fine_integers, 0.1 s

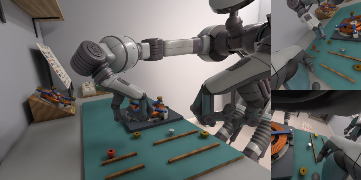R 795 178 83, 0 0 -100, -86 51 0, 19, tips 24 31 133, 25 86 135, 9 55 92. L 642 390 125, 0 0 -100, -86 51 0, 17, tips 24 -32 133, 26 -84 135, 9 -54 93. Base. Camera 923 626 313, -30 -92 -25, -94 33 -9
79533,17768,8258,-15495,27318,40,1873,2371,3109,13313,2547,8564,13484,883,5480,9243,64175,38972,12548,15536,-27291,-13,1718,2420,-3184,13349,2554,-8449,13484,893,-5435,9262,0,0,0

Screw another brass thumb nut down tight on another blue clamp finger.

78690,16545,4991,-15498,27326,77,1879,2313,3148,13317,2536,8502,13466,885,5477,9177,64217,38915,12547,15535,-27296,-35,1699,2457,-3159,13349,2552,-8464,13491,895,-5425,9198,-4,-4,0
